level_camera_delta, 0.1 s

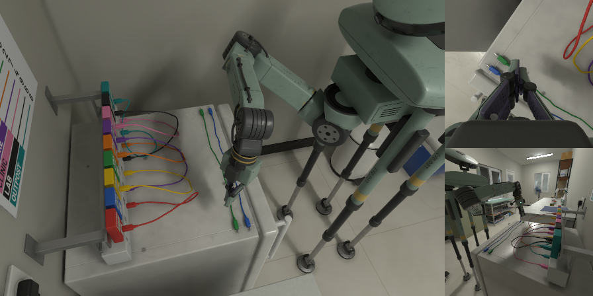R 54 724 405, -16 97 -21, -80 0 60, 0. Base. Camera 821, 4 78 62, 100 -5 0

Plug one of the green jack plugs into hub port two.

R501501499500498500501 B500500500
